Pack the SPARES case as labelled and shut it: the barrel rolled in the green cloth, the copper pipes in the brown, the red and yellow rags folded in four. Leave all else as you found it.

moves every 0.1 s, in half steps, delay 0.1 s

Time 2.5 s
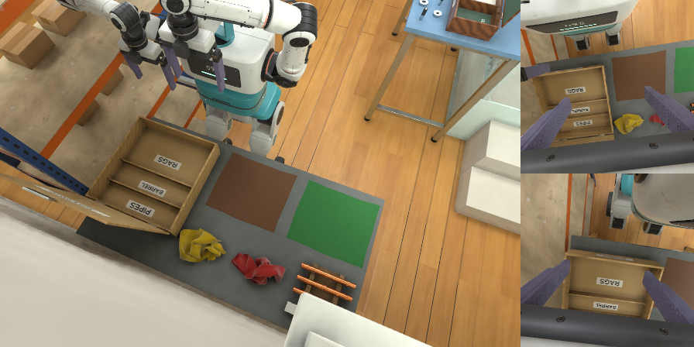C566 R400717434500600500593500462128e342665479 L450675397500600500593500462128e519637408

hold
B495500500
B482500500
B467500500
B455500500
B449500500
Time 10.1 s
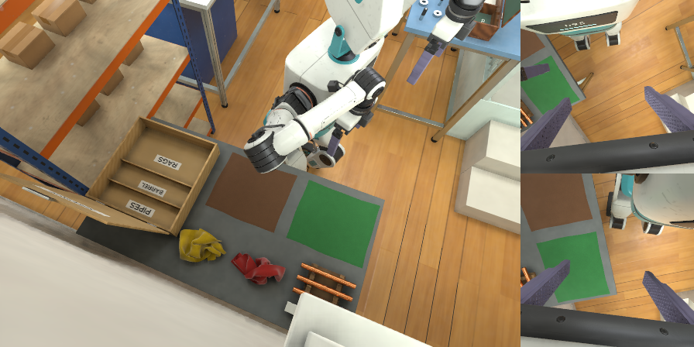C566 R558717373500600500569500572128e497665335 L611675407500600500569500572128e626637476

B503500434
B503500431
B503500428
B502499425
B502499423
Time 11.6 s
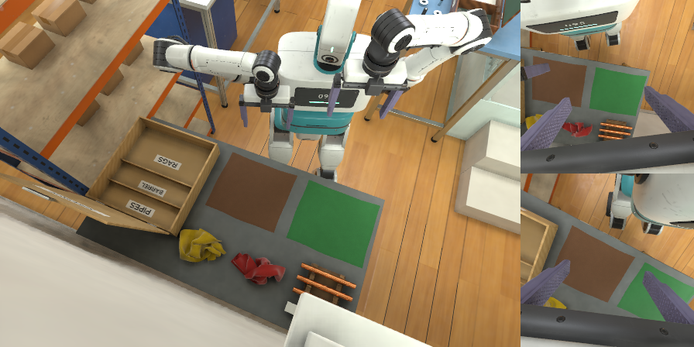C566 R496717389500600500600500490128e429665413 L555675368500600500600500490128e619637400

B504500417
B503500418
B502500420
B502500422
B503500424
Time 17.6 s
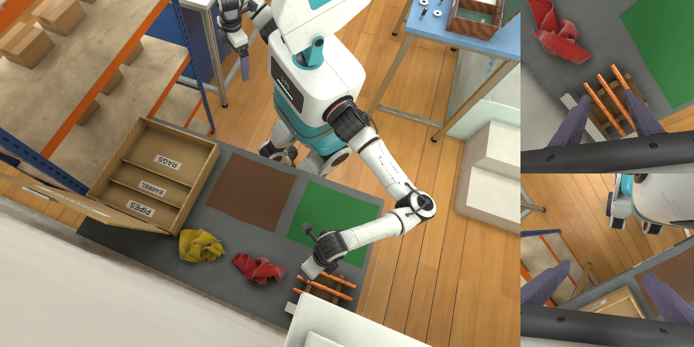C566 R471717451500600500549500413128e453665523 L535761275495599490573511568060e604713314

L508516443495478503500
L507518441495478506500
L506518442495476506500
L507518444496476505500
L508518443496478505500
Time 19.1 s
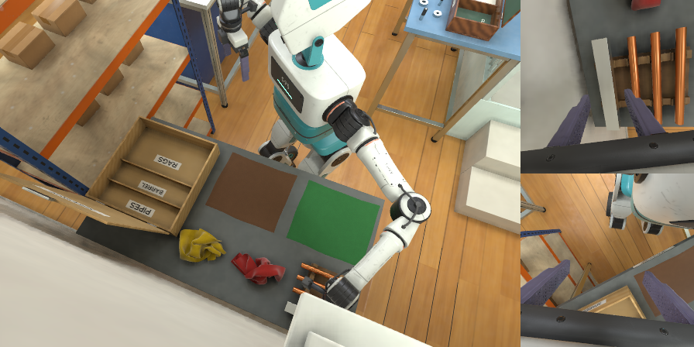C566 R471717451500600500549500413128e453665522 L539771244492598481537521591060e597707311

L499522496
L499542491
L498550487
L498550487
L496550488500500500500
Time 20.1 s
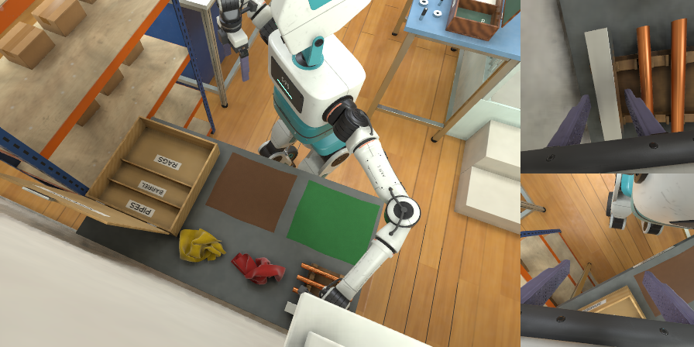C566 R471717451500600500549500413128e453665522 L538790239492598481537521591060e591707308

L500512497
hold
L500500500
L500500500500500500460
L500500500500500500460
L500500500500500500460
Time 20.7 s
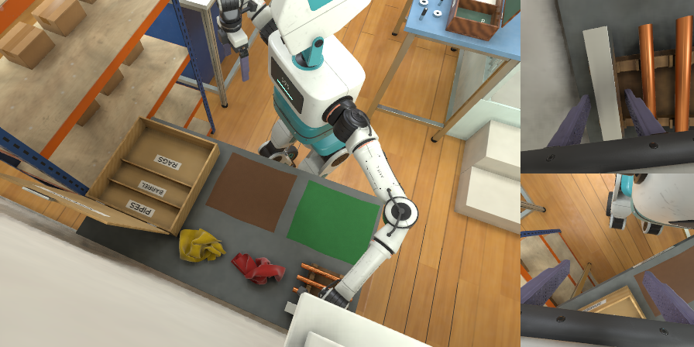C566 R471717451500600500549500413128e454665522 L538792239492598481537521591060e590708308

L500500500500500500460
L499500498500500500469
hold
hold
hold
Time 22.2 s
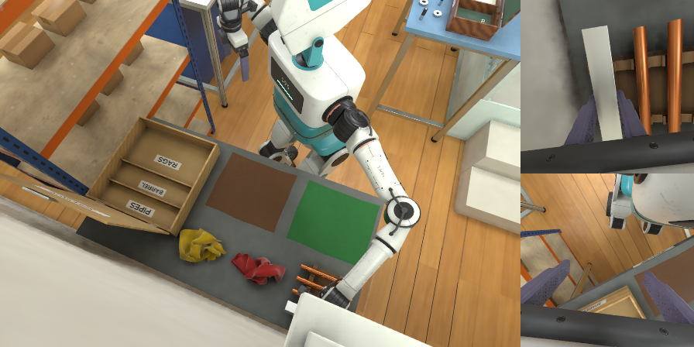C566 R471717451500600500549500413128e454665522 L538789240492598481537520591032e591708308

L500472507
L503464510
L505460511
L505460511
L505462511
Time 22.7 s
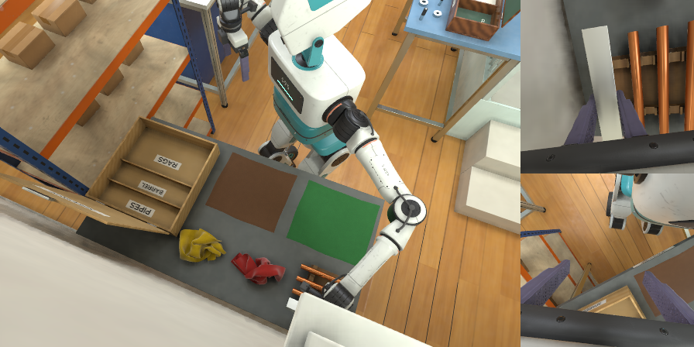C566 R471717451500600500549500413128e454665522 L539781242492598481537521591032e595708310

L504464517
L510472542503500498500
L518484571508500497500
L520490584510500497500
L521492585512500496500
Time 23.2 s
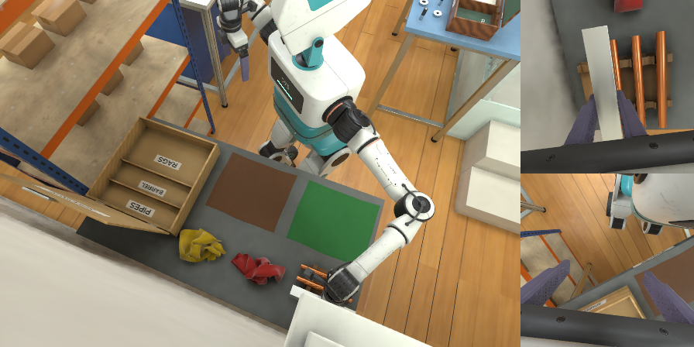C566 R471717451500600500549500413128e454665522 L542774253494598484537517591032e602711313

L520492584511500495500
L520492584509500496500
L521498581509500496500
L520506577508500497500
L519510575506500498500
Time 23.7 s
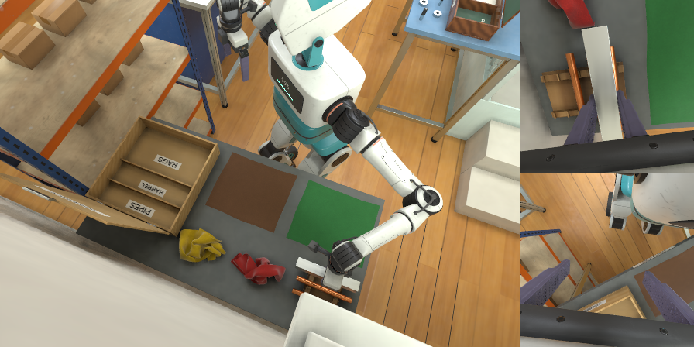C566 R471717451500600500549500413128e454665522 L548773276497600491538509592032e612717320

L519510575507500500500
L518510573506500498500
L518510573506500498500
L519508572506500498500
L519508572506500498500
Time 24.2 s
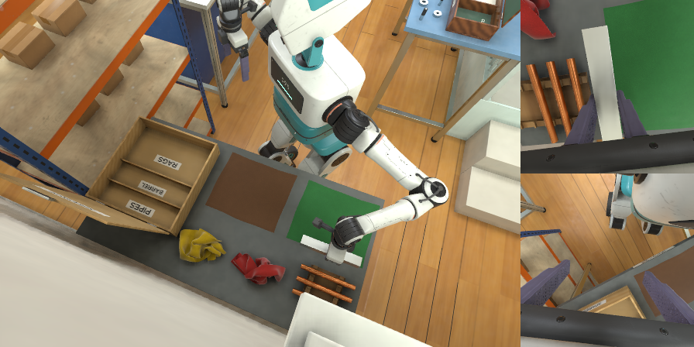C566 R471717451500600500549500413128e454665522 L553776295498600495538505593032e621722328

L519508575506500498500e530494535
L517506569506500498500e528482532
L510504542e514482517
Le506494505
hold
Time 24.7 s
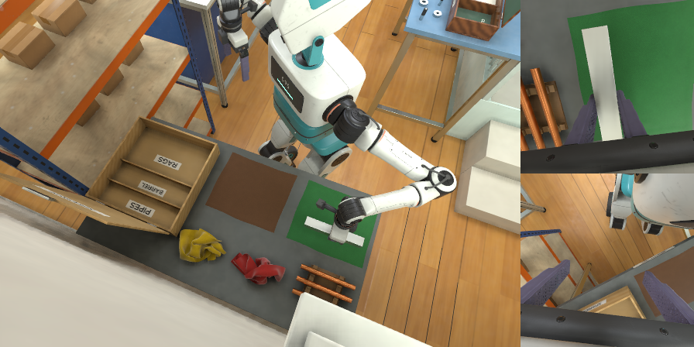C566 R471718451500600500549500413128e453665522 L558778311500600499538501593032e628721337

hold
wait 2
L497498500500502500500 B500500501
B500500502
R499500498 B500500503
L497498500 B500500503
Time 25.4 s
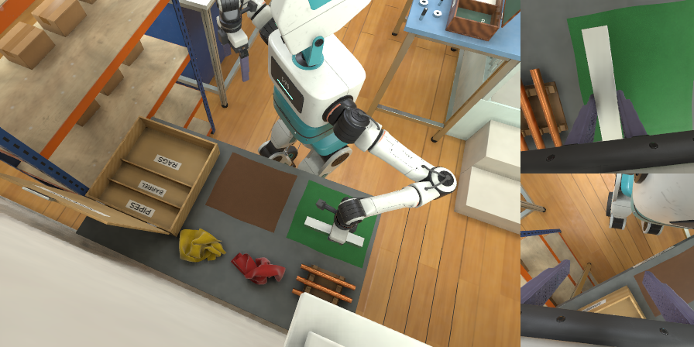C566 R471717451500600500550500413128e453665522 L558778311500600499538501593032e628721336

R500500497500498500500 L496498501 B500500504
L493498500500502500500 B500500505
L493498500 B500500506
R499500498 L492498499500502500500 B500500506
L490498500 B500500507
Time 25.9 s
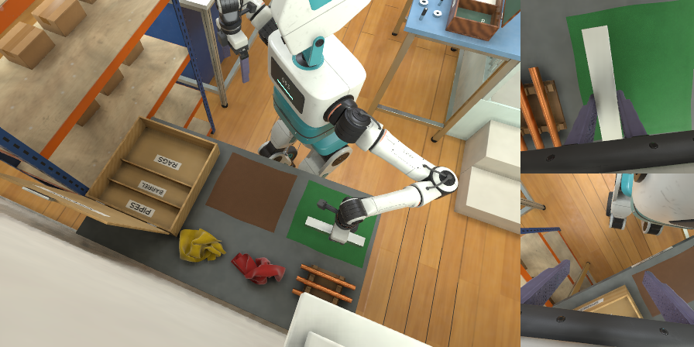C566 R471717449500600500552500415128e452664520 L558778311500600499537501593032e629720337

L487498499500502500500 B500500507
R502500499 L487498499500504500500 B500500508
R500500497500498500500 L487498499 B500500509
L486498498500504500500 B500500510
L483498497 B500500510
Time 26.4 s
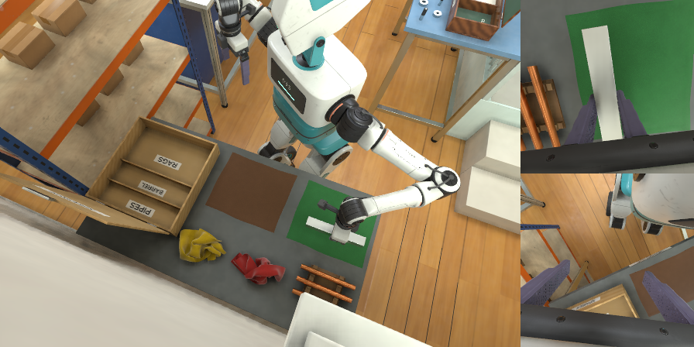C566 R471717446500600500555500416128e449664517 L559778311500600500537500593032e629719336

R500500500 L482498498500504500500 B500500511
R499500498 L482498498500504500500 B500500512
L482498498500504500500 B500500513
R500500497 L479498498500504500500 B500500513
L477498499500506500500 B500500513
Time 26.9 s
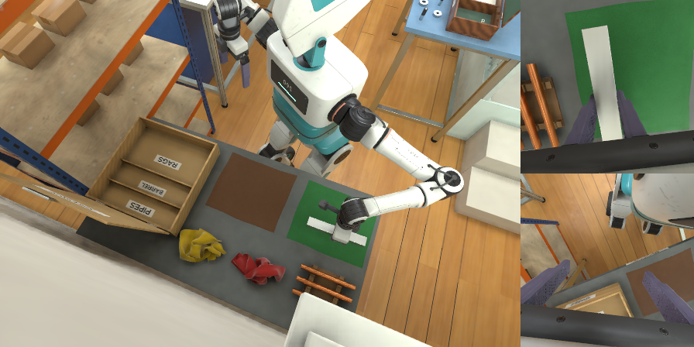C566 R470717442500600500559500419128e446664512 L560778311500600500536500593032e631717335

R500500500500498500500 L474498499500506500500 B500500514
R500500500 L474498499500506503500 B500500515
L474498499500506503500 B500500516
R500500497 L473498497500506500500 B500500516
L472498495500506500500 B500500516
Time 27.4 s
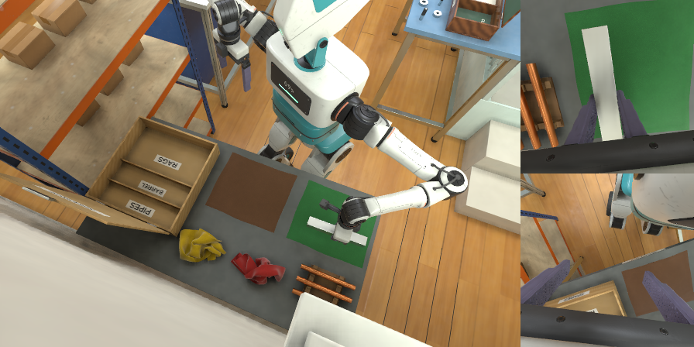C566 R470717438500600500564500423128e442664506 L560778311499600499536501593032e632715334

L470498496500506500500 B500500517
R500500500 L470498499500506500500 B500500518
L469498498500506500500 B500500518
L468498496500508500500 B500500519
R499500498500498500500 L468498496500508500500 B500500519
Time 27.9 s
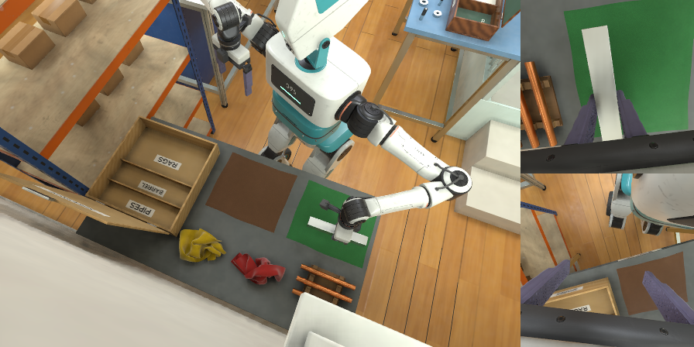C566 R471717432500600500569500427128e438664498 L561778311500600500535500594032e633712332

L466498497498508501500 B500500520
R502500499 L465496495498508501500 B500500520
L465496495500508500500 B500500520
L463498497500508500500 B500500521
L460498496500508500500 B500500522
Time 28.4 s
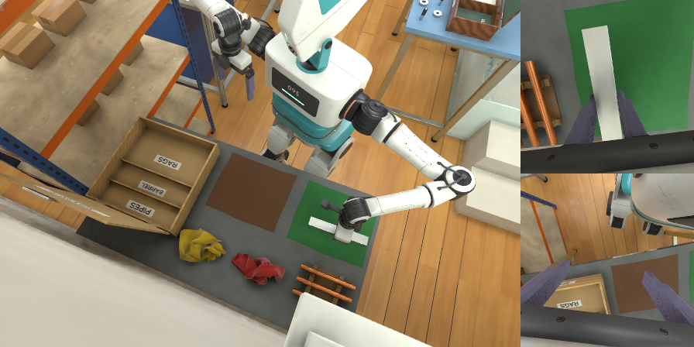C566 R472717426500600500575500434128e434664489 L561778311500600499536500593032e633709332

R499500498 L460498496501508502500 B500500522
L460498496500508503500 B500500522
L460498496498508501500e467484477 B500500522
L460498496500510500500 B500500523
R500500500 L459496495500510500500 B500500523
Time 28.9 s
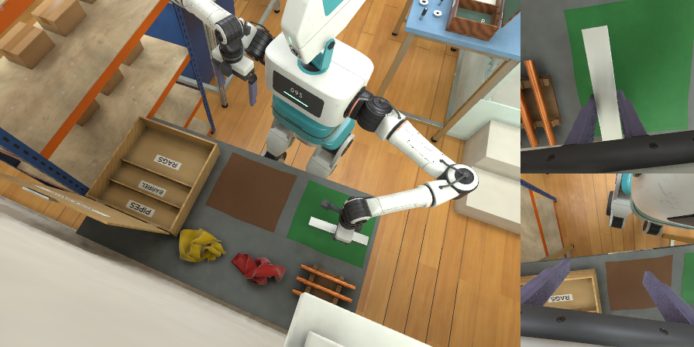C566 R473717420500600500580500440128e430664479 L561778311500600499535501594032e634706332

R502500499 L458498496500510500500 B500500523
L458498496500508500500 B500500524
R500500500500498500500 L458498496500508500500 B500500524
L458498496498510501500 B500500524
L456498497498510501500 B500500524
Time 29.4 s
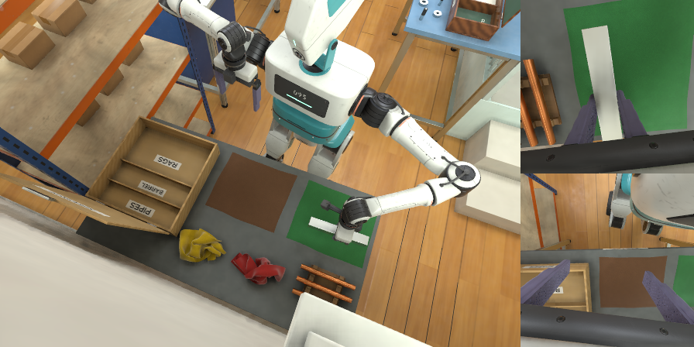C566 R475717413500600500585500448128e427664468 L562778311500600500535500594032e633703332

L455498495500510500500 B500500525
R500500500 L455498495500510500500 B500500525
L455498495500510500500 B500500525
L455498495500510503500e462486481 B500500525
L455498495500510503500e459488480 B500500525
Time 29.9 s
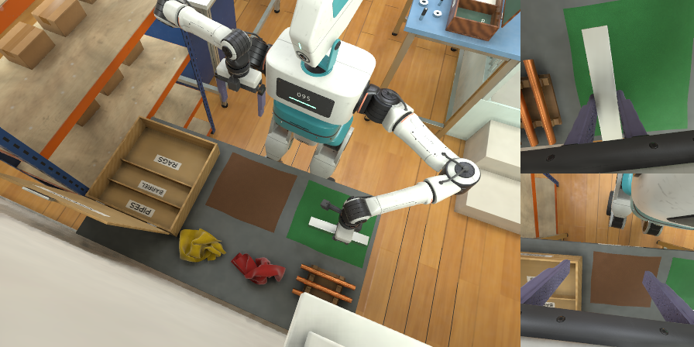C566 R478717406500600500590500457128e425663457 L562778311500600500535500594032e632701334

L455496495500510500500 B500500525
L455498495500510500500 B500500525
R500500500 L455498495498510501500 B500500525
L453498496500510500500 B500500525
L453498496500510500500 B500500525
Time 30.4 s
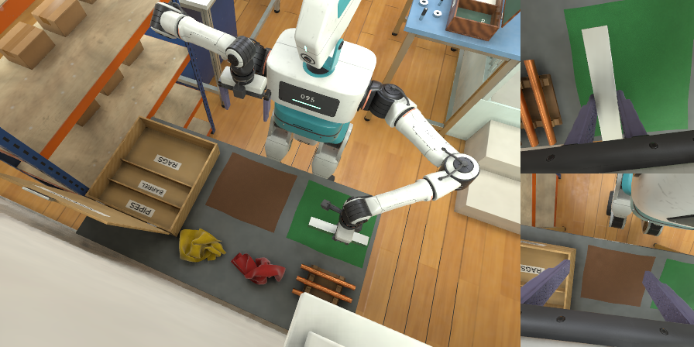C566 R482717400500600500594500466128e424663445 L562778311500600499535501594032e632699337

L453498496500510500500 B500500525
L455498495498510501500 B500500525
L457498494498510501500 B500500525
L455498495500510500500 B500500525
L453498496500510500500 B500500525
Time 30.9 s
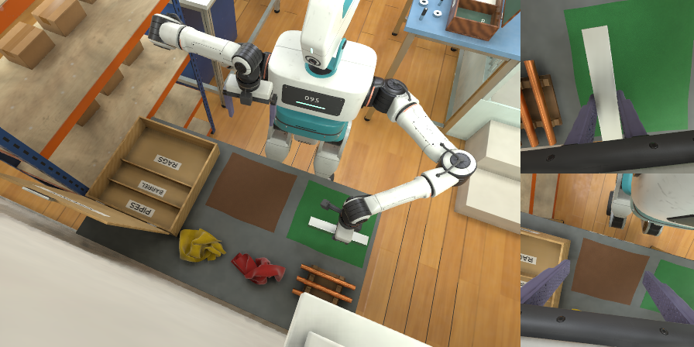C566 R486717394500600500597500475128e424663433 L561778311500600499535501594032e630699340

R500500500 L455498495500512500500 B500500525
L455496495498510501500 B500500524
L453496496498510501500e458496486 B500500524
L455498495500510500500e455496485 B500500524
L457498494500510500500e459496487 B500500524
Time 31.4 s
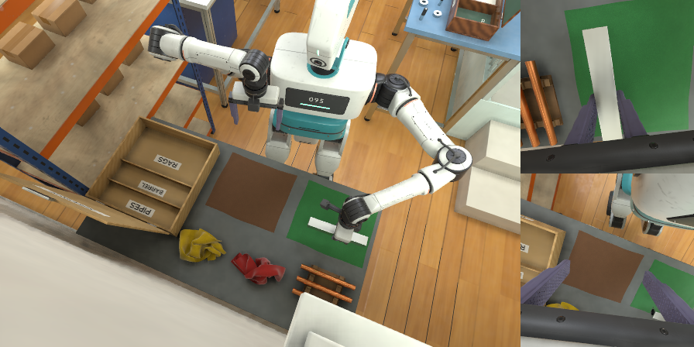C566 R491717388500600500599500484128e425663421 L561778311500600499535501594032e628699343

L456498497500510500500 B500500524
L456498497500510500500 B500500523
R498500501 L458498496498510501500 B500500523
L458498496498510501500 B500500523
L458498496500508500500 B500500523
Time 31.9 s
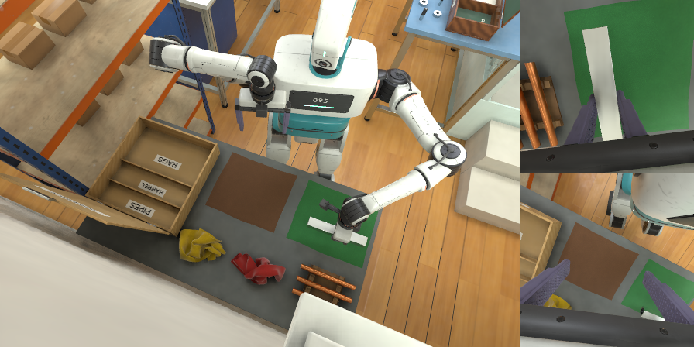C566 R496717383500600500600500493128e427663411 L561778311500600499536501593032e626699347

L458498496500508500500 B500500522
R498500501 L458498496500510500500 B500500521
L459498497498510501500 B500500521
R500500503500502500500 L459498497498508501500 B500500521
L460498496500508500500 B500500521
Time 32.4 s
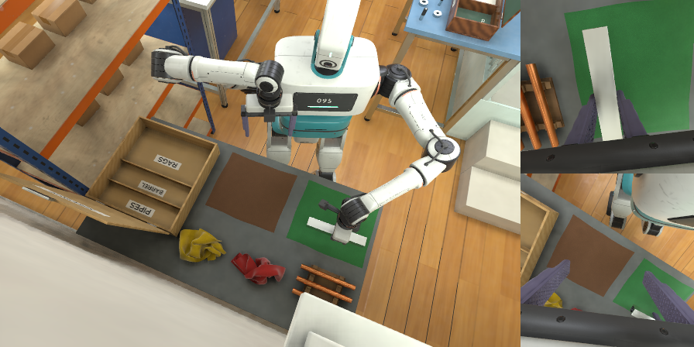C566 R500717379500600500600500502128e430664401 L560778311500600499536501593032e623700351

L463498497500508500500 B500500520
L463498497500508500500 B500500519
R498500501 L463498497500508500500 B500500519
L463498497500508500500 B500500519
L465498495498508501500 B500500518
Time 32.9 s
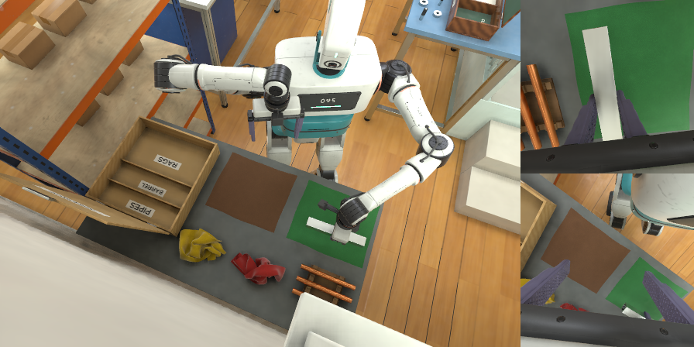C566 R505717376499600500600501508128e433664392 L559778311500600500536500593032e620701354

L466498497498508501500 B500500518
R498500501 L466498497500508500500 B500500517
L466498497500508500500 B500500516
R498500501499502498500 L467498499500506500500 B500500516
L472498498500506500500 B500500516
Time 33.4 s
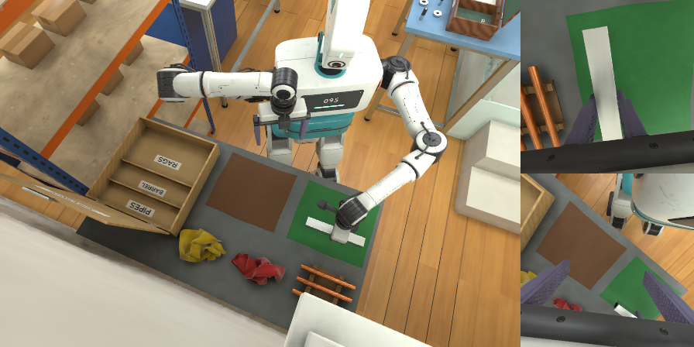C566 R509718374499600500599500515128e436664385 L559778311500600500537500593032e617702358

L473498497500506500500 B500500515
R498500501 L472498498498506501500 B500500514
L472498498498506501500 B500500513
L473498497500506500500 B500500513
R498500501 L474498499500506500500 B500500512
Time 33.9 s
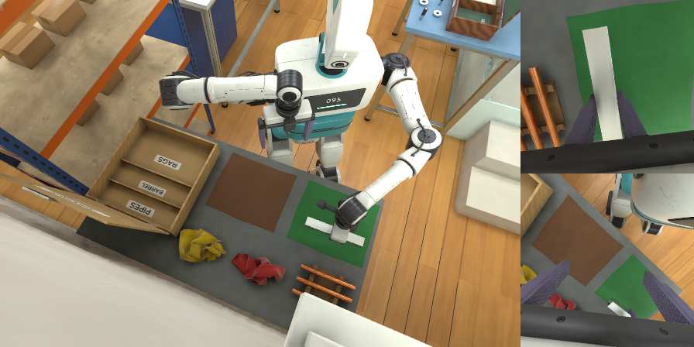C566 R513718372500600500598500520128e439664379 L558778311500600499537501593032e614703361

L476498497500506500500 B500500512
R498500501 L476496497500506500500 B500500511
R498500501500502500500 L479496498500504500500 B500500510
L480498499500504500500 B500500510
R498500501 L480498499500504500500 B500500509
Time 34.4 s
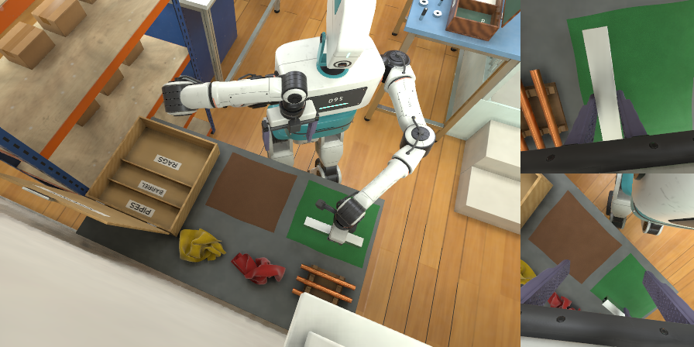C566 R515718371500600500597500523128e441664375 L557778311500600500538500592032e611703363

R498500501 L482498498500504500500 B500500508
L484498499500504500500 B500500507
R498498501 L484498499 B500500507
R498498501 L487498499498502501500 B500500506
R498500501500502500500 L487498499498504501500 B500500506
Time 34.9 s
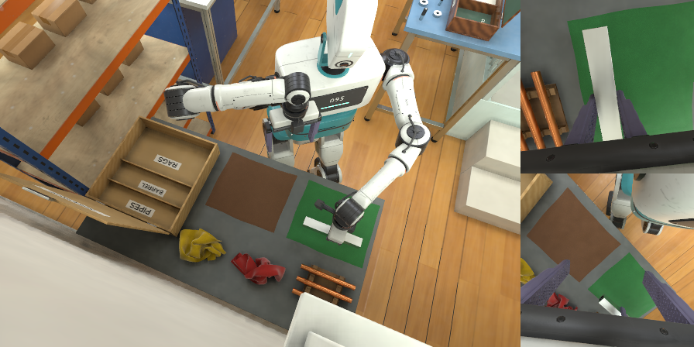C566 R517717370500600500597500526128e443665372 L556778311500600500538500592032e608704365

L490498500 B500500505
R498500501 L490498500500502500500 B500500504
R497500502 L490498500 B500500503
L492498499500502500500
R497500500 L494498499 B500500501
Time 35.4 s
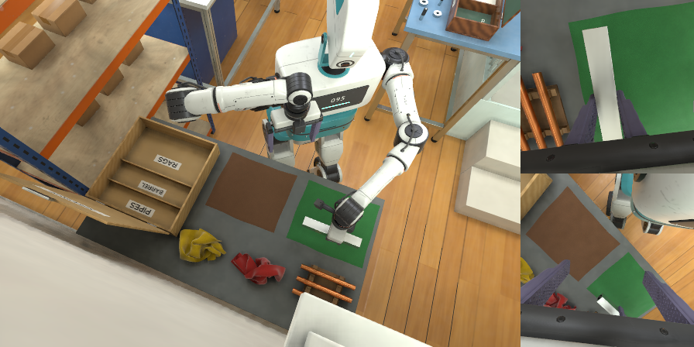C566 R518717370500600500596500527128e444665370 L556778311499600499539501592032e607704366

L496498501
R498500501500502500500
L497498500
hold
hold
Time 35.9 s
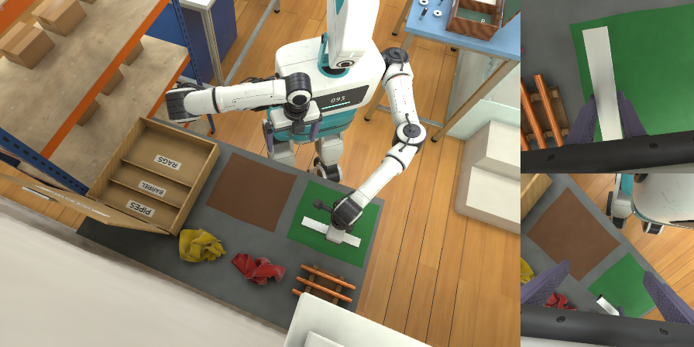C566 R517717370500600500596500526128e444665370 L555778310499600499539501592032e605705366

hold
L513508522
L524516544500498500500
L530520552
L530518552503498500500
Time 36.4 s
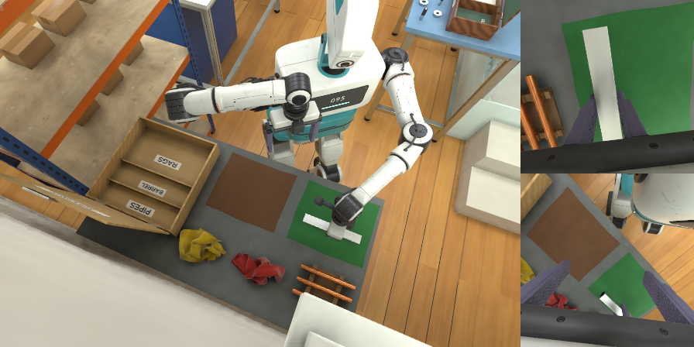C566 R517717370500600500596500526128e444665370 L557780315500600499539501592032e612704367

L530520552
L527520549
L518524536502500499500
L509528520
L505530514
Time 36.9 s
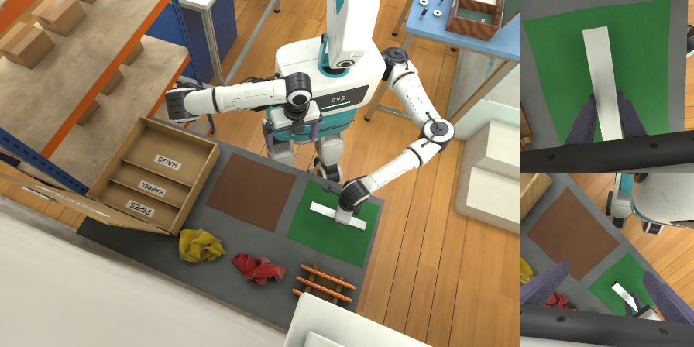C566 R517717370500600500596500526128e444665370 L565786328500600499538501593032e627705369

L505528514
L504516509
hold
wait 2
L499500498
L499502498
